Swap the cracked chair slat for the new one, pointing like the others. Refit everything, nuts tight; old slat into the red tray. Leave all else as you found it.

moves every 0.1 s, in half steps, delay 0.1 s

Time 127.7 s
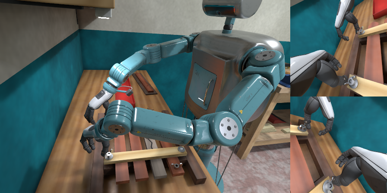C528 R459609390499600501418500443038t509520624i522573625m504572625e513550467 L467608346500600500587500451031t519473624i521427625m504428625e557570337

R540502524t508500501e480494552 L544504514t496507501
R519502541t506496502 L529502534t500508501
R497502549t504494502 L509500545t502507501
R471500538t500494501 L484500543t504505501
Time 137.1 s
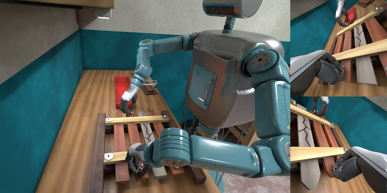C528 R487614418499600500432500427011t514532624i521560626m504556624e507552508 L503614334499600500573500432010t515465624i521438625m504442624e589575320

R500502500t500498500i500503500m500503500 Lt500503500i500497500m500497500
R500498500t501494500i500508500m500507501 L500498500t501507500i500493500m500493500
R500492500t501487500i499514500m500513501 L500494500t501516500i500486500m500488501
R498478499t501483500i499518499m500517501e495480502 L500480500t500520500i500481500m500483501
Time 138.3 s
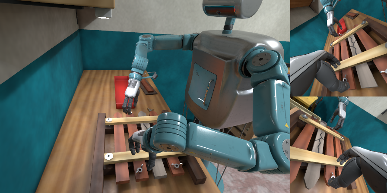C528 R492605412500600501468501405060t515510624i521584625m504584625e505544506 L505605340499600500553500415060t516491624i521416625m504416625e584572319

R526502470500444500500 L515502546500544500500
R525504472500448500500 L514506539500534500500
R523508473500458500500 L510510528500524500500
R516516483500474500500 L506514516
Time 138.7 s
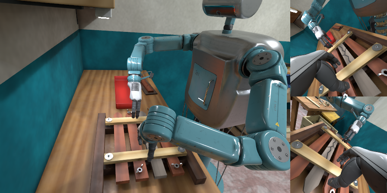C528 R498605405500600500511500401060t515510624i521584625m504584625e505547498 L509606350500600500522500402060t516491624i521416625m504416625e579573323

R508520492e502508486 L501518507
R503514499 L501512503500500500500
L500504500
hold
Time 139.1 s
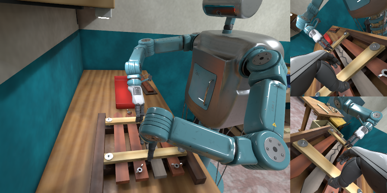C528 R499609404500600500519500402060t515510624i521584625m504584625e506548496 L509609352500600500519500402060t516491624i521416625m504416625e579574323

hold
hold
R500510500t500506500i500495500m500495500 L500510500t500493500i500505500m500505500
R500520500 L500520500
R500522500m500495500 L500522500i500505500m500505500
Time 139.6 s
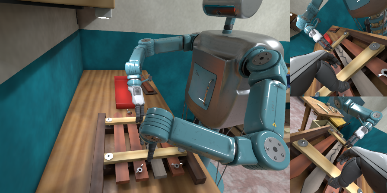C528 R499609404500600500519500402058t515510624i521583625m504583625e506548496 L509609352500600500519500402058t516490624i521416625m504417625e579574323

R500516500t500504500i500495500m500495500 L500518500t499495500i500505500m500505500
R500512500t500504500i500495500m500495500 L500512500i500505500m500505500
R500508500i500495500m500495500 L500508500t500497500i500505500m500505500
Rt500504500i500495500m500495500 Lt500497500i500505500m500505500
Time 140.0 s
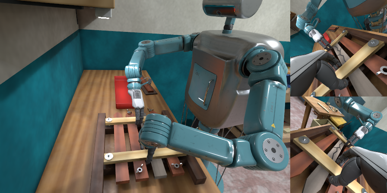C528 R499613404500600500519500402045t515517624i521577625m504576625e506551495 L509613352500600500519500402044t515483624i521423625m504424625e580576324

Rt500504500i500495500m500495500 Lt500497500i500505500m500505500
Rt500504500i500495500m500495500 Lt500496500i500505500m500505500
Rt500504500i500495500m500501500 Li500505500m499500500
Rt500504500i500498500m500501500 Lt500496500i500505500m500499500
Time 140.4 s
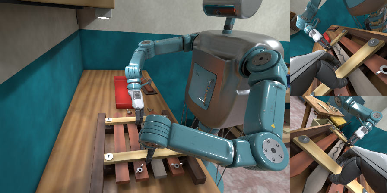C528 R499614404500600500519500402035t515521624i521571625m504571625e506551495 L509614352500600500519500402035t515480624i521429625m504429625e580576324

Ri500497499m500498499 Lt500497500i500502500m500502500
Rt501513497i500491498m500494499 Lt501488498i499508498m500506499
Rt502522494i500484496m500491498 Lt502478494i499514495m500509497
R500496500t502525492i500482495m500491497 L500496500t502475493i499517495m500509497
R500490500t502525492i499481494m500490497 L500492500t502475493i500518495m501510497
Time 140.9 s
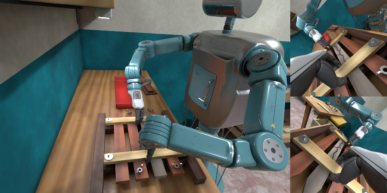C528 R499614404500600500519500402031t516524624i521569625m504570625e506551495 L509614352500600500519500402031t515477624i521431625m504431625e580576324

R500478500 L500486500
R500466500 L500480500
R500452500t502525492i500482495 L500474500t502475492
R498444499 L501470498
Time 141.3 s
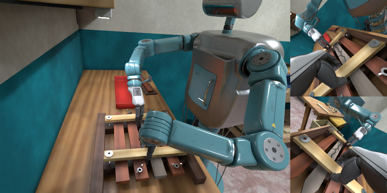C528 R499608404500600500519500402030t515524624i520569625m504569625e506549496 L509611352500600500519500402030t515477624i522432625m505431625e579575324

R496452494e496470498 L501466498
R491466490500502500500 L500464500
R485482480500520500500 L500464500
R476494475500540500500 L501468498501502498500
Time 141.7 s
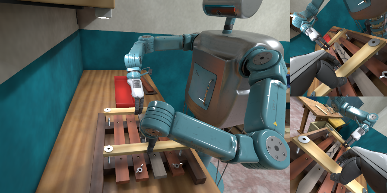C528 R498599402500600500516500401030t515524624i521569625m504569625e505543495 L509603352500600500519500402030t515477624i522432626m505431625e578573323

R473500471500552500500 L502474494
R475502472499558502500 L502480490
R479502473499562502500 L502482486
R478502475500562500500e503482467 L503486482
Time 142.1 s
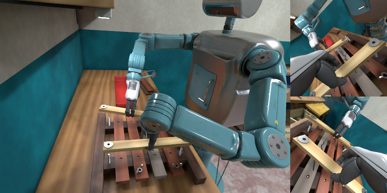C528 R492599395500600500471500404030t515524624i521569625m504569625e505538490 L510598350500600500518500402030t515477624i522432626m505431625e577570321

R478502475500562500500e506490461 L506490476
R478502475498564499500e508498456 L507492468
R480504476498564499500e511502450 L507492464
R480504476499562502500 L508492462
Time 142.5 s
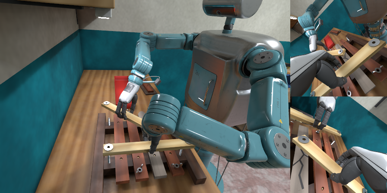C528 R487600390500600500431500427030t515524624i521569625m504569625e507537480 L511596343500600500519500402030t515477624i522432626m505431625e579568320

R478502475499562502500e519518441 L508494460
R477502473500562500500e527538433 L507494459
R479508473500558500500e534550432 L507492464
R480518476500552500500e539548434 L506492466
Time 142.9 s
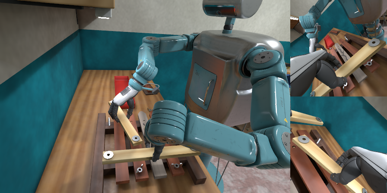C528 R483601385500600500408500460030t515524624i521569625m504569625e510541470 L512595336500600500518500402030t515477624i522432626m505431625e580566318

R485530485500534500500e531538452 L506494470
R494540493500516500500e520528474 L507496475
R496542498 L505496478
R500538500 L504494480
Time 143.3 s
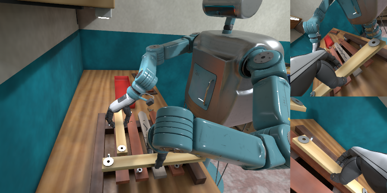C528 R480608383500600500402500481030t515524624i521569625m504569625e517550460 L514593330500600500518500402030t515477624i522432626m505431625e580564317

R501530498499500502500 L503496482
R501522498 L502496486
R500512500
Lt503475493
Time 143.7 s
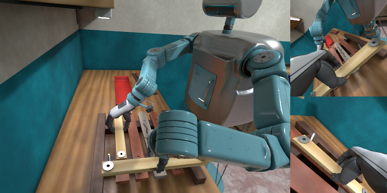C528 R480614382500600500402500481030t515524624i521569625m504569625e518553459 L514593326500600500519500402030t515477624i522432626m505431625e580563316

hold
hold
hold
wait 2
L501500503
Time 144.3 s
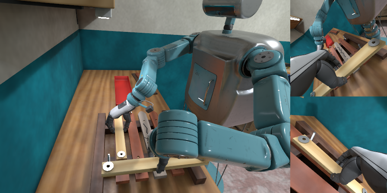C528 R480614382499600500402499481030t515524624i521569625m504569625e518554459 L514593326500600500519500402030t516477624i522432625m505431625e580563316

hold
L500500500
hold
Rt502519495i499486496m501493498
Rt501507499i500495499m500497499
Rt500499500i500501500m500501500
Rt500499500
Rt500499500i500502500m500502500
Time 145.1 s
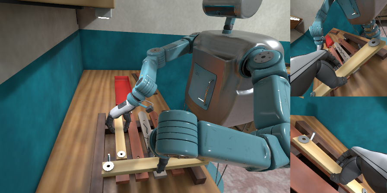C528 R480614382500600500402500481035t516521624i521571626m504571625e518554459 L514593326500600500518500402030t516477624i522432625m505431625e581563316

Rt500498500i500502500m500502500
Rt500495500i500506500m500506500
Rt500495500i500506500
Ri500504500
Rt500499500
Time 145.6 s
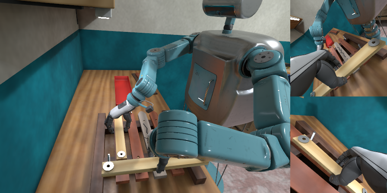C528 R480614382500600500402500481044t515517624i521576626m504576625e518554459 L514593326500600500518500402030t516477624i522432625m505431625e581563316

hold
R500496500
R500490500
R502480501
R504474500
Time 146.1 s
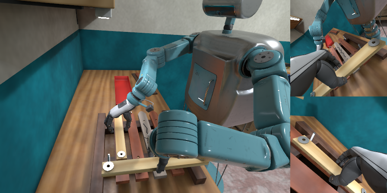C528 R480612382500600500402500481045t515517624i521577626m504577625e518553459 L514593326500600500518500402030t516477624i522432625m505431625e581563316

R516476498
R529482497
R547490496
R563498495e501498498
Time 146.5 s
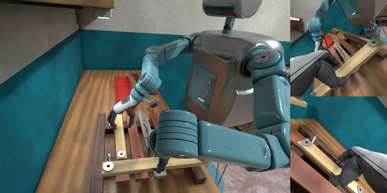C528 R485608382499600500402499481045t515517624i521577626m504577625e517551460 L514593326500600500519500402030t516477624i522432625m505431625e581563316

R577502494501500498500
R584500492e513520490
R579500493e516528489
R568500494e514518487
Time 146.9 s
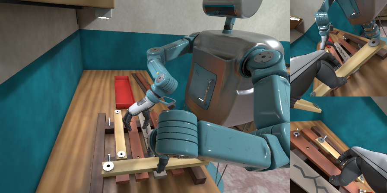C528 R503608380500600500402500481045t515517624i521577626m504577625e519555458 L514593326500600500519500402030t516477624i522432625m505431625e581563316

R554506497e512510488
R540510498
R523520497
R509524499
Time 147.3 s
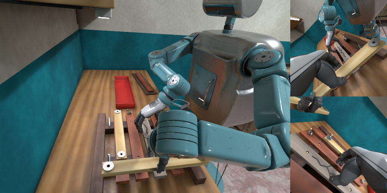C528 R512609380500600500402500481045t515517624i521577626m504577625e521556457 L514593326500600500518500402030t516477624i522432625m505431625e581563316

R502516501
hold
R500500500
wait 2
R500508500
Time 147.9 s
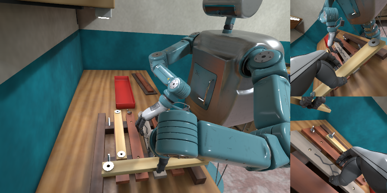C528 R512612380500600500402500481045t515517624i521577626m504577625e522558457 L514593326500600500518500402030t516477624i522432625m505431625e581563316

R500516500e504514500
R500518500e509522499
R501514498e509522499 Lt504474492
R500512500
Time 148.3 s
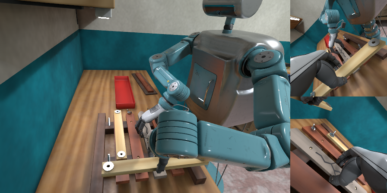C528 R512615380500600500402500481045t515517624i521577626m504577625e523562457 L514593326500600500518500402030t516477624i522432625m505431625e581563316

R500508500
hold
R500502500
hold
hold
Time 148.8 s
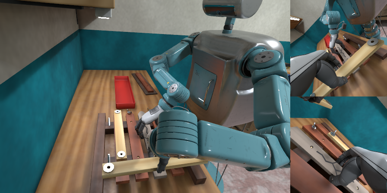C528 R512616380500600500402500481045t515517624i521577626m504577625e523563457 L514593326500600500519500402030t517477624i522432626m505432625e581563316

Rt500503500i500496500m500497500
Rt500506500i500494500m500495500
R500500500 Lt501474492
Rt499500500i500499500m500498500
Rt500509498i500493498m500498499
Rt501519496i499487497m500494498
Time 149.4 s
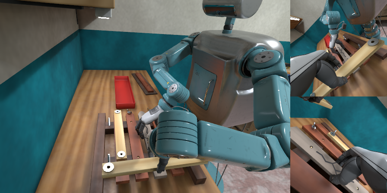C528 R512616380500600500402500481040t515519625i521574626m504574625e523563457 L514593326500600500519500402030t516477624i522432625m505432625e581563316

Rt502527492i499482495m500492497
R500494500t502526493
R500488500i499482496m501491498
R500474500
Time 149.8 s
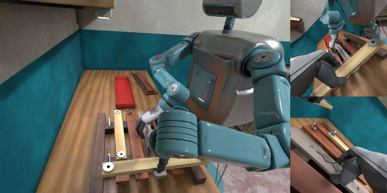C528 R512616380500600500402500481037t515522624i521573625m504573625e523563457 L514593326500600500518500402030t516477624i522432625m505432625e581563316

R500462500
R499450502i500482495
R498446504
R497456512
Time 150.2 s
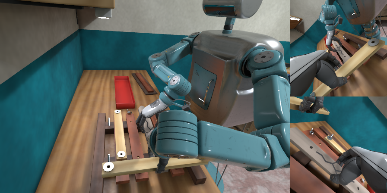C528 R512607380500600500402500481037t515521624i521572626m505573625e522560457 L514593326500600500518500402030t516477624i522432625m505432625e581563316

R492470523
R486486538
R482494553e466484549
R476500572e458476567
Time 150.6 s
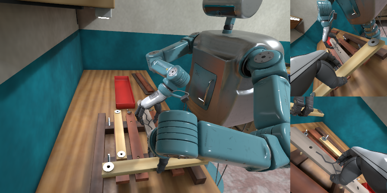C528 R510602386500600500402500481037t515521624i522572625m505573625e518557461 L514593326500600500519500402030t516477624i522432625m505432625e581563316

R471500588e458484582
R466502605e463496602
R460502618e469500617
R458500623e479498626
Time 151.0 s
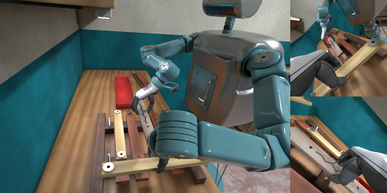C528 R503602406500600500402500481037t515521624i522572625m505573625e510554479 L514593326500600500519500402030t516477624i522432625m505432625e581563316

R460502624e490494629
R458502623t503526492e503488630
R458502623e516490631
R460502624e529496630
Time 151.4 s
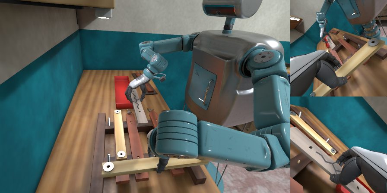C528 R493603436500600500402500481036t515521624i522572625m505573625e508553515 L514593326500600500519500402030t516477624i522432625m505432625e581563316

R459502626500502500500e541490627
R457502625e553482621
R458504623e561476611
R460508618
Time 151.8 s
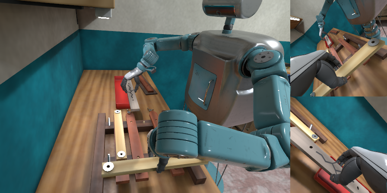C528 R485603460500600499402500482036t515521624i522572625m505573625e516551535 L514593326500600500519500402030t516477624i522432625m505432625e581563316

R463512612
R465514602
R469516591
R475518579
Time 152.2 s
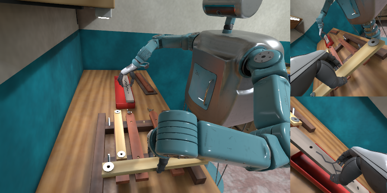C528 R478606483500600500402500482036t515521624i522572625m505573625e530547554 L514593326500600500519500402030t516477624i522432625m505432625e581563316

R477518569502502501500
R481516559
R484516548
R489516530
